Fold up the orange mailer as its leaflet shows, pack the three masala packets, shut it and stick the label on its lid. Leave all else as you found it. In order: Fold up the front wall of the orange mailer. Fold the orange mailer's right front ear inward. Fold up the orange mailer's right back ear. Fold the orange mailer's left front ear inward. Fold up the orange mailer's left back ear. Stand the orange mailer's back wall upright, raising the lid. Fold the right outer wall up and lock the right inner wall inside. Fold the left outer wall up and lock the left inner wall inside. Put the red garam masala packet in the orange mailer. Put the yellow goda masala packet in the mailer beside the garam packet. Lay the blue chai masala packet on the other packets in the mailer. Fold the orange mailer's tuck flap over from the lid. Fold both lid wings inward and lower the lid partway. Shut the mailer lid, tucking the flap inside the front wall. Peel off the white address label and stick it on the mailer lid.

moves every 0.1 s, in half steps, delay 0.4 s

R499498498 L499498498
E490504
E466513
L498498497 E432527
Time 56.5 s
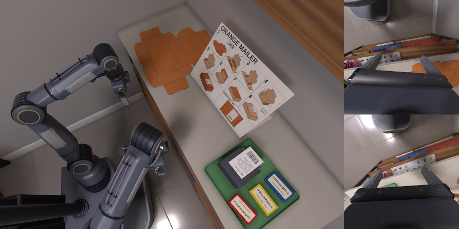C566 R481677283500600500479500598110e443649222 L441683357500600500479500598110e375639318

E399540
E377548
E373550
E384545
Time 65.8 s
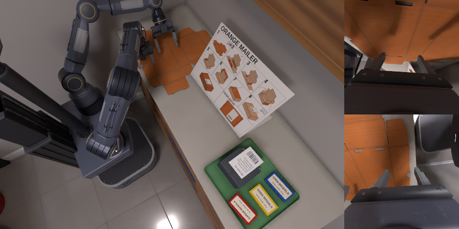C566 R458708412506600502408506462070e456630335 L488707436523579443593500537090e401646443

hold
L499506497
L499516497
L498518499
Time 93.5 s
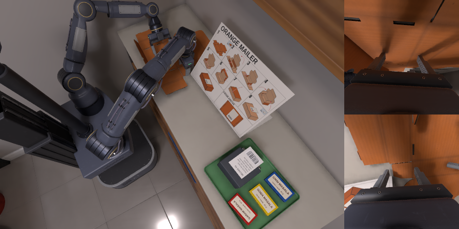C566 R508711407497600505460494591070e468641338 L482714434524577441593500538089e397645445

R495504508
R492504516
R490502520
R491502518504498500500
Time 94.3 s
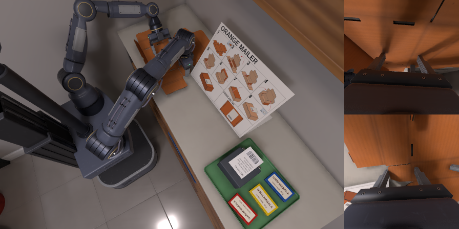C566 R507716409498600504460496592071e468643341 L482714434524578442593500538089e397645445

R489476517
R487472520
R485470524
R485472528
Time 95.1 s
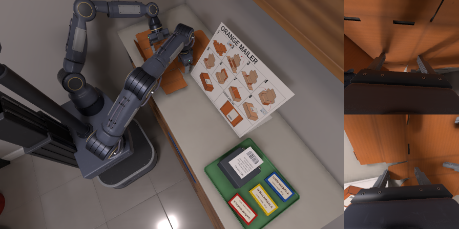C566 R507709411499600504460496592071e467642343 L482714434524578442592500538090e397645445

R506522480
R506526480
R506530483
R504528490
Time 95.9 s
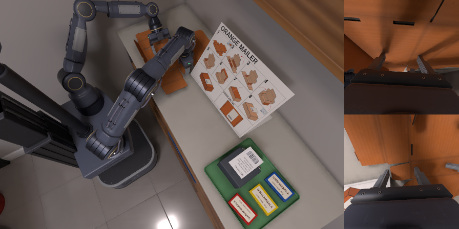C566 R508714407498600506459494591070e468641338 L482714434524577442592500538090e397645445

R497478505498500499485
R497470505497500498500
R495468508496500500477
R489470521494500499500
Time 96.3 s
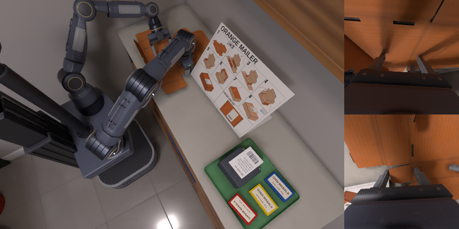C566 R507715409498600506460494591070e468642340 L482714434524577442592500538090e397645445

R486474526493500496489
R486478529
R485484531498500499493
R486494529
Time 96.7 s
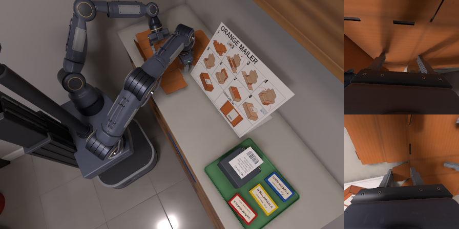C566 R507708410498600503460497591045e466643343 L482714434524578442592500538090e397645445

R486504529
R486510529
R486514529
R486518526
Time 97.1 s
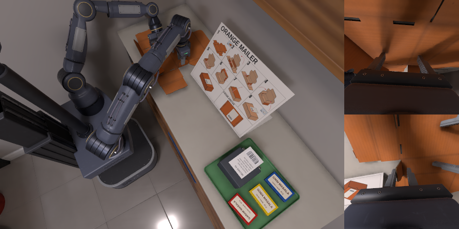C566 R504704417500600500460500592027e464646350 L482714434524578442592500538090e397645445

R488522523
R490526520
R493526515
R496522510
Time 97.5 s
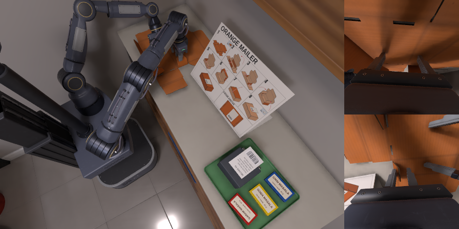C566 R501707423500600500460500591027e463650355 L482714434524577442592500538090e397645445

R497516505
R499508502
R501500498502500501503
R503482492
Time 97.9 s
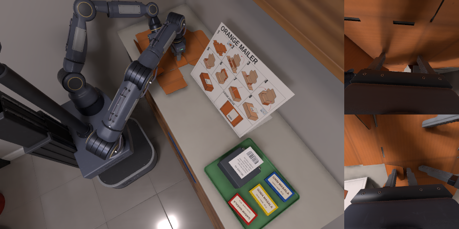C566 R499712427500600500460500592027e462653358 L482714434524577442592500538090e397645445

R505466484500500500500
R510464476
R515470469
R516478463
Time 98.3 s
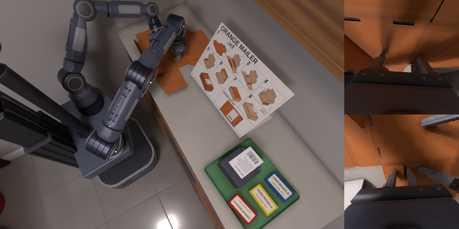C566 R499713427500600500460500592027e463653357 L482714434524577442592500538090e397645445

R516486460
R511494474
R504498490
hold
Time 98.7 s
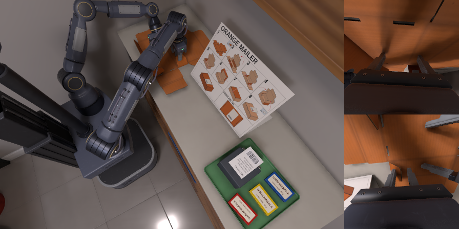C566 R501706422500600500460500591030e463648353 L482714434524577442592500538090e397645445

hold
R499476497
R499454497501498498505 L493536496
R497450501507484497500 L492514497
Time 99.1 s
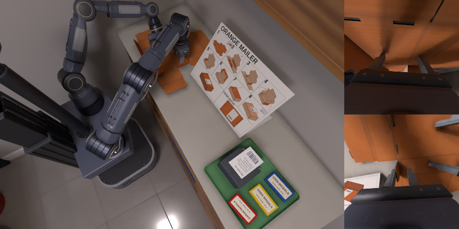C566 R503705417500600500460500592030e464646350 L482714434524577442592500538090e397645445

R492462505515470495512 L490488501503500502500
R487474506519458493500 L491454504
R481484507521452492517e507466450 L492422505503498499500
R480494509524450492500e511472448 L487412506506498501500
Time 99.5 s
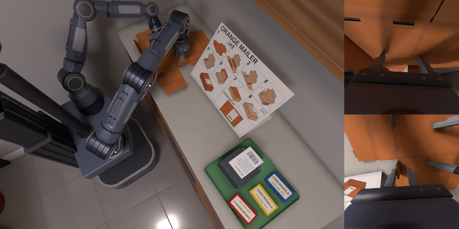C566 R503699417501600501458499591030e463644349 L482714434524578442592500538090e396644445

R482500510524450492508e512478451 L474422507510498504495
R481500512524448492500 L444448510517498506500
R481500512524448492508 L414476512526498511491
R479500511522450490500 L399496510531500515500
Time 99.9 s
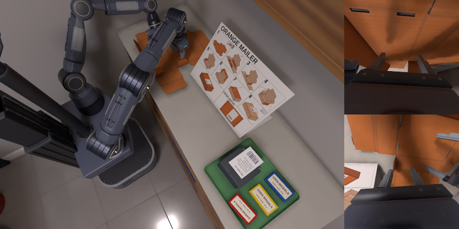C566 R501694419503599516432490572050e463637338 L480703435524579443592500539090e393639442

R479500511522450490507 L397504511533500516495
R478502510524448492500 L393506513535500515500
R478504510524450492508 L394504511535500515496
R478504510524450492500 L394502511534500517500
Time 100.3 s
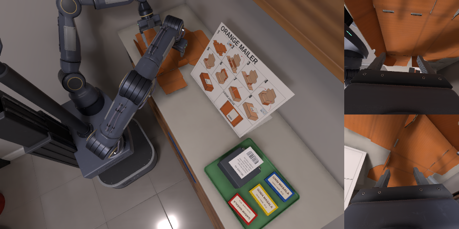C566 R497694422500594533409486540066e466634330 L467694438520588456591500541081e381629435

R478506510524448492507 L397502511533502516497
R479512508524450492500 L408502511528502515500
R479522508521452492500 L424502509523500512500
R483540508516466493500 L456500503515500507500
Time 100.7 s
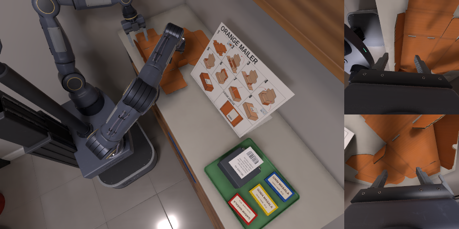C566 R492695425491587548401489501081e471636323 L444695441510597480591499541073e364621424

R489558507509480496500
R493562503
R494554501500498500503
R496532500
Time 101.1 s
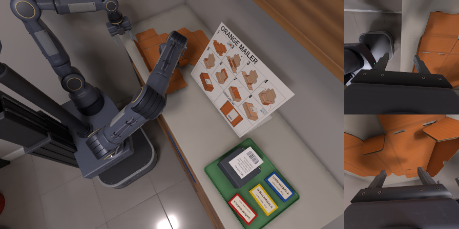C566 R488698427477580556406498465088e478642320 L426695443501600499591500540070e354618416

R498510499
R501500498 L498500499
R501500498500500500503
hold
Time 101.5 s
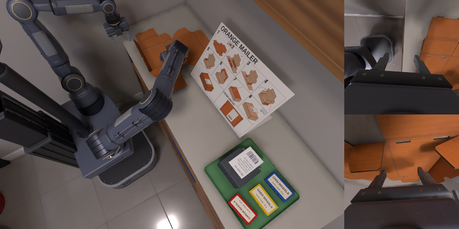C566 R486711428475579556409500459088e481646321 L426695443500600500592500540070e354618416

hold
hold
hold
hold
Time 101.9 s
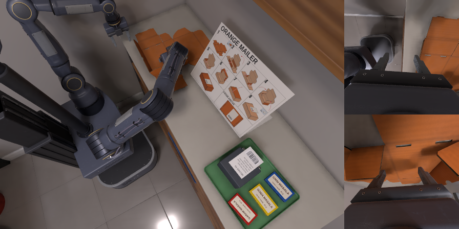C566 R487711428475579556409500460091e481646321 L426696443500600500592500540070e354618417

R498498496
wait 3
R498506499 L499514497
R498514499503500499500 L498530499
R501516498 L498548499
R499516497 L498558499
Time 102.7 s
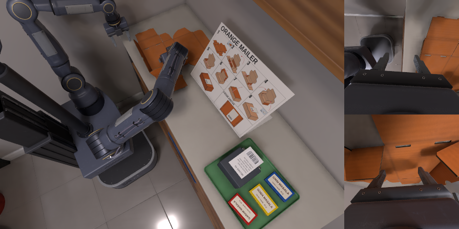C566 R486711428475579556409500460091e481646321 L426696443500600500592500540070e354618417

R498516499 L498558499
R498522499 L501552503
R498528499 L517532522
R498534499 L535512543
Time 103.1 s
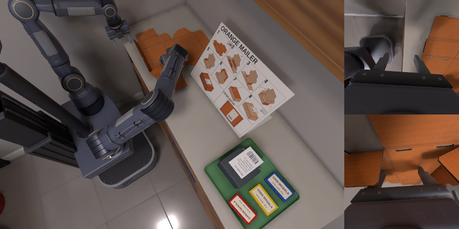C566 R487714428475578557409500460091e482647321 L426703443500600500592500540070e356619418

R498536499 L542502545
L540500534
L539498524
L541498514
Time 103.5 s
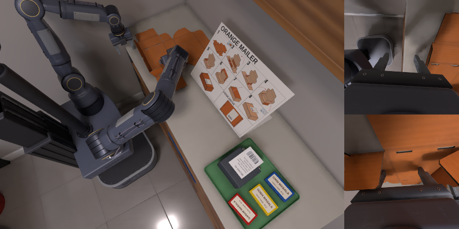C566 R487714428475577558408500460091e483648321 L428712446500600500592500540070e363620423

L544498502
L546498491
L543500480
L538500469500500500486
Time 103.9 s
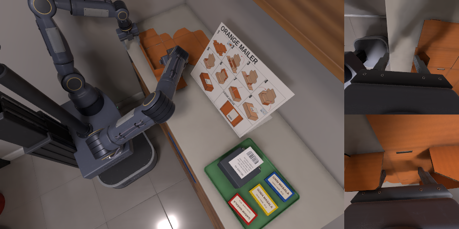C566 R487714428474577559408500460091e483648320 L436712453500600500592500540070e370623428

L528498463
L521498459500500500460
L521498452
L521498447500500500460
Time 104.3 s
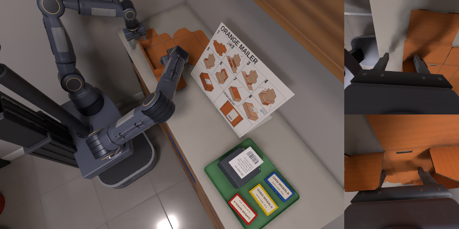C566 R487714428474577559408500460091e483648320 L446713450500600500592500540070e377625430

L515498465500500500460
L506502487
hold
L497504498
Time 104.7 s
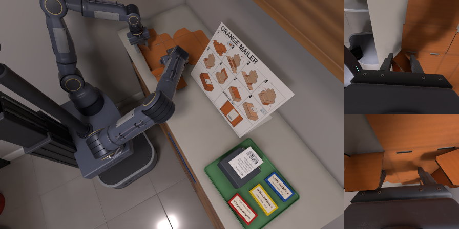C566 R487714428474577559408500460091e483648320 L451712441500600500591500541033e380624428

hold
L497502498497502501515
hold
L497500498497502501531
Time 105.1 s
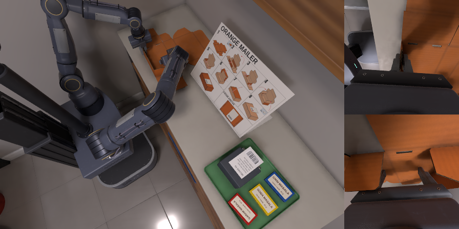C566 R487714428474577559409500460091e483648320 L452712438501600501591499541009e380624428

L497498498
L498490499499502502532
L499472502
L500452500499500502510
L500434500
L500430500
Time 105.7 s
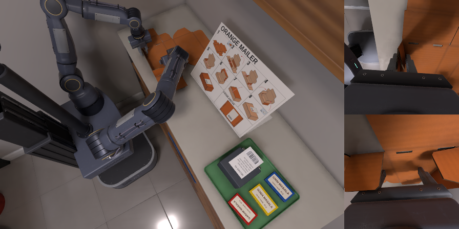C566 R487714428474577559409500460091e483648320 L452712438500600500591499541037e380624427

L499454502
hold
L501500503500500500500
hold
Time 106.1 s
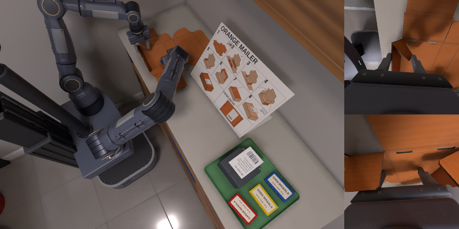C566 R487714428474577559409500460091e483648320 L452701438500600500591500541055e377623426

hold
hold
hold
L501502503
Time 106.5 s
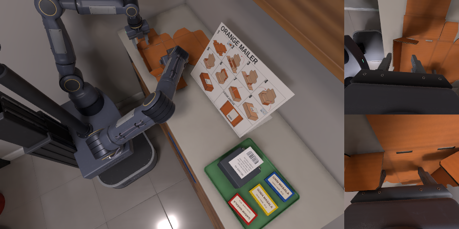C566 R487714428474577559409500460091e483648320 L452697438500600500591500540055e377622425

hold
hold
hold
L496482514500496500500
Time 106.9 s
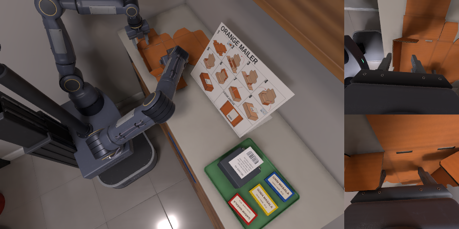C566 R487714428474577559409500460091e483648320 L452697438500600500591500541055e377623425

L492468528500490500503
L493474538498472499500
L500488542497454501505
L507496542497444501500
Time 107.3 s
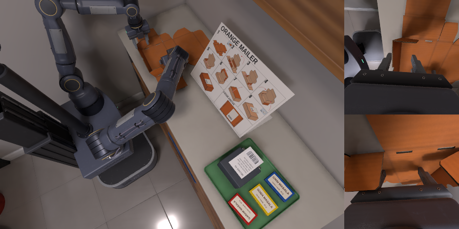C566 R487714428474577559409500460091e483648320 L452696439500600500591500542055e376623425

L508500540497442501504
L506502539497442501500
L506502539499444502500
L506502539499442502500
